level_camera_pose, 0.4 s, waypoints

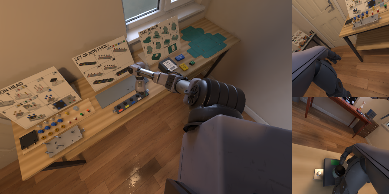R -24 848 463, 0 100 1, 9 1 -100, 20, tips 15 22 107, 23 69 109, 5 45 63, -12 43 56, -28 39 51. L -233 678 -322, 0 100 0, 97 0 -25, 96, tips 15 12 123, 26 -105 124, 5 -106 125, -16 -106 122, -40 -102 103. Base. Camera 865, 0 89 45, 100 0 0
R494712366500600501509501400020t500500500i500500500m500500500r500500500l500500500 L442669169500600500597500475096t500500500i500500500m500500500r500500500l500500500 B500500500

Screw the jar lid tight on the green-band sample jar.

R494711366500600502509502400011t501505501i499495501m500498511r501497511l501498508 L442670169
